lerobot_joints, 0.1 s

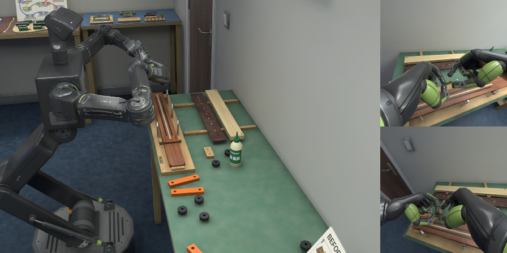R joints 92 32 -77 124 -128 65 -64, 435 68 191, 3 72 -69, 100 -1 4, 7, tips 15 31 124, 16 62 125, 7 44 74, -10 41 66, -21 39 60. L joints 108 64 -100 131 69 -41 98, 436 89 161, 1 -71 -71, -100 -2 0, 0, tips 18 -37 106, 20 -52 108, 7 -44 65, -10 -42 58, -22 -41 52. Torso joints 334. Base. Camera 271 -1687 916, 15 86 -48, 99 -17 0
{"right_j1.pos": 91.5, "right_j2.pos": 31.9, "right_j3.pos": -76.8, "right_j4.pos": 124.1, "right_j5.pos": -127.6, "right_j6.pos": 64.6, "right_j7.pos": -64.5, "right_grip.pos": 7, "right_thumb_x.pos": 14.8, "right_thumb_y.pos": 31.3, "right_thumb_z.pos": 123.9, "right_index_x.pos": 15.7, "right_index_y.pos": 61.9, "right_index_z.pos": 125.2, "right_middle_x.pos": 6.5, "right_middle_y.pos": 44.0, "right_middle_z.pos": 74.5, "right_ring_x.pos": -9.6, "right_ring_y.pos": 40.7, "right_ring_z.pos": 65.7, "right_little_x.pos": -21.4, "right_little_y.pos": 39.3, "right_little_z.pos": 59.8, "left_j1.pos": 107.7, "left_j2.pos": 63.7, "left_j3.pos": -99.6, "left_j4.pos": 130.7, "left_j5.pos": 68.8, "left_j6.pos": -41.0, "left_j7.pos": 97.5, "left_grip.pos": 0, "left_thumb_x.pos": 17.7, "left_thumb_y.pos": -36.8, "left_thumb_z.pos": 105.8, "left_index_x.pos": 19.5, "left_index_y.pos": -51.6, "left_index_z.pos": 107.9, "left_middle_x.pos": 6.7, "left_middle_y.pos": -44.1, "left_middle_z.pos": 65.0, "left_ring_x.pos": -9.7, "left_ring_y.pos": -41.6, "left_ring_z.pos": 57.6, "left_little_x.pos": -21.9, "left_little_y.pos": -41.4, "left_little_z.pos": 51.9, "t1.pos": 334.4, "forward.pos": 0.0, "left.pos": 0.0, "turn_left.pos": 0.0}

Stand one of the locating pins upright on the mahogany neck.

{"right_j1.pos": 90.1, "right_j2.pos": 31.0, "right_j3.pos": -77.4, "right_j4.pos": 125.3, "right_j5.pos": -132.4, "right_j6.pos": 65.9, "right_j7.pos": -61.0, "right_grip.pos": 7, "right_thumb_x.pos": 14.9, "right_thumb_y.pos": 31.3, "right_thumb_z.pos": 123.9, "right_index_x.pos": 14.9, "right_index_y.pos": 61.0, "right_index_z.pos": 125.1, "right_middle_x.pos": 6.5, "right_middle_y.pos": 44.0, "right_middle_z.pos": 74.5, "right_ring_x.pos": -9.6, "right_ring_y.pos": 40.7, "right_ring_z.pos": 65.8, "right_little_x.pos": -21.2, "right_little_y.pos": 39.3, "right_little_z.pos": 59.8, "left_j1.pos": 107.7, "left_j2.pos": 63.7, "left_j3.pos": -99.6, "left_j4.pos": 130.7, "left_j5.pos": 68.9, "left_j6.pos": -41.0, "left_j7.pos": 97.5, "left_grip.pos": 0, "left_thumb_x.pos": 18.5, "left_thumb_y.pos": -40.2, "left_thumb_z.pos": 103.9, "left_index_x.pos": 20.1, "left_index_y.pos": -48.1, "left_index_z.pos": 105.9, "left_middle_x.pos": 6.6, "left_middle_y.pos": -44.1, "left_middle_z.pos": 64.9, "left_ring_x.pos": -9.8, "left_ring_y.pos": -41.7, "left_ring_z.pos": 57.5, "left_little_x.pos": -21.4, "left_little_y.pos": -41.0, "left_little_z.pos": 52.1, "t1.pos": 334.3, "forward.pos": 0.0, "left.pos": 0.1, "turn_left.pos": 0.0}
